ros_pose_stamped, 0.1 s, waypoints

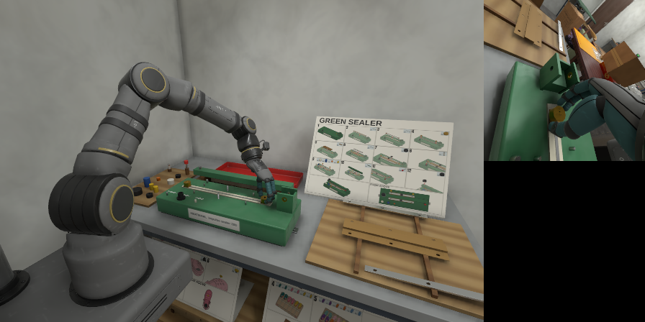R 447 -167 83, 0 0 -100, -62 -79 0, 29, tips 12 18 104, 20 61 105, 6 60 105. Base. Camera -162 -403 437, 84 43 -34, 44 -90 -3
pose: {position: {x: 0.4466, y: -0.1665, z: 0.0825}, orientation: {x: 0.946, y: -0.325, z: -0.002, w: 0.002}}
gripper: {position: 0.0293}
thumb: {thumb_x: 0.0120, thumb_y: 0.0184, thumb_z: 0.1043}
index: {index_x: 0.0198, index_y: 0.0605, index_z: 0.1054}
middle: {middle_x: 0.0055, middle_y: 0.0602, middle_z: 0.1054}
base: {forward: 0.0000, left: 0.0000, turn_left: 0.000}

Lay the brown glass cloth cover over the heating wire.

pose: {position: {x: 0.4466, y: -0.1661, z: 0.0933}, orientation: {x: 0.946, y: -0.324, z: -0.003, w: 0.001}}
thumb: {thumb_x: 0.0115, thumb_y: 0.0189, thumb_z: 0.1044}
index: {index_x: 0.0197, index_y: 0.0603, index_z: 0.1054}
middle: {middle_x: 0.0056, middle_y: 0.0606, middle_z: 0.1058}
base: {forward: -0.0001, left: 0.0008, turn_left: 0.000}
